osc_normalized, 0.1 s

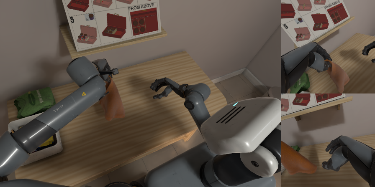R 478 -149 1024, 24 72 -65, 95 -32 -1, 39, tips 16 19 124, 26 74 124, 6 75 125, -15 75 121. L 537 63 1158, -6 -30 -95, -95 32 -4, 0, tips 17 -43 122, 24 -57 124, 6 -54 124, -13 -51 121. Base. Camera 66 227 1757, 48 -34 -81, -46 -88 10

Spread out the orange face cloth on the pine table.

[0.002, 0.015, -0.017, 0.039, -0.003, 0.011, 0.20, 0.000, 0.000, 0.000, 0.000, 0.000, 0.000, 0.000, 0.000, 0.000, 0.000, 0.000, 0.000, -0.006, -0.002, -0.002, 0.044, -0.007, 0.042, 1.00, 0.000, 0.000, 0.000, 0.000, 0.000, 0.000, 0.000, 0.000, 0.000, 0.000, 0.000, 0.000, 0.000, 0.000, 0.000]
